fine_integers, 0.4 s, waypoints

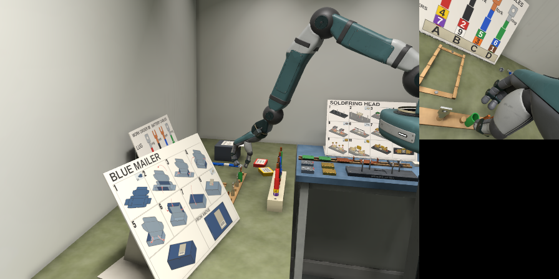R 571 -275 902, 6 9 -99, 78 -62 -1, 28, tips 15 25 125, 24 68 125, 6 68 125. Base. Camera 657 1064 1339, 3 -97 -25, -100 -3 0
57107,-27542,90152,-27785,-13448,-1407,2833,1490,2513,12451,2371,6842,12534,593,6850,12536,0,0,0

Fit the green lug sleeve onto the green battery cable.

57277,-27669,87227,-27822,-13479,-1506,2909,1506,2449,12458,2369,6917,12533,590,6855,12532,5,0,-2
